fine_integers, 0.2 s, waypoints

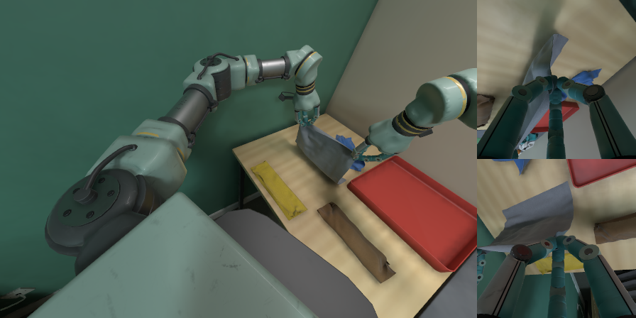R 586 -35 208, 19 17 -97, -94 -27 -23, 0, tips 0 -6 148, 6 2 148, -6 7 149. L 676 177 181, 27 -23 -94, 79 61 8, 2, tips 0 9 148, 8 -4 149, -8 -6 149. Base. Camera 86 50 590, 49 41 -77, 64 -77 0
58579,-3462,20753,-23172,17275,-706,0,0,-616,14796,646,191,14845,-597,655,14949,67623,17720,18094,12432,25003,-1212,231,0,879,14838,786,-410,14901,-765,-614,14873,0,0,0

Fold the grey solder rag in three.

56756,-2786,19711,-23241,17271,-564,563,0,729,14060,-1146,-623,13703,1159,-658,13748,65994,18476,17007,12688,25659,-1354,330,0,-593,14054,-1026,557,13794,1015,568,13780,1,2,1
